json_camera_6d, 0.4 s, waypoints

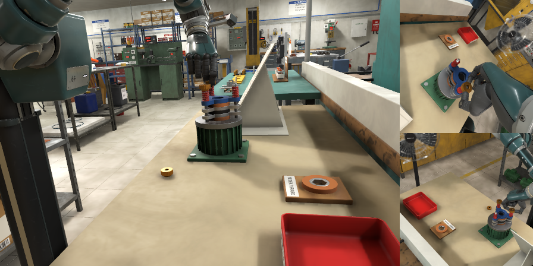R 25 -121 756, 6 96 28, 14 26 -95, 9, tips 17 30 106, 18 64 107, 6 44 69, -10 40 61, -21 39 55. Base. Camera 264, -7 -96 -28
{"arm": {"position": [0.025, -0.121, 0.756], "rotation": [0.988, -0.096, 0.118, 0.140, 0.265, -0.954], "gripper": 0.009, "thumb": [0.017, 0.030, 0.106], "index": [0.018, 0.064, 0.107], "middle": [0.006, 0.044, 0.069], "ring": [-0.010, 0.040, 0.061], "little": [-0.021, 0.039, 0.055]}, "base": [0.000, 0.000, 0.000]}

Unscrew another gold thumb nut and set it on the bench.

{"arm": {"position": [0.025, -0.121, 0.754], "rotation": [0.907, -0.175, 0.382, 0.415, 0.227, -0.881], "gripper": 0.000, "thumb": [0.021, 0.059, 0.088], "index": [0.024, 0.035, 0.087], "middle": [0.006, 0.044, 0.065], "ring": [-0.010, 0.041, 0.057], "little": [-0.021, 0.040, 0.052]}, "base": [0.000, 0.000, -0.001]}
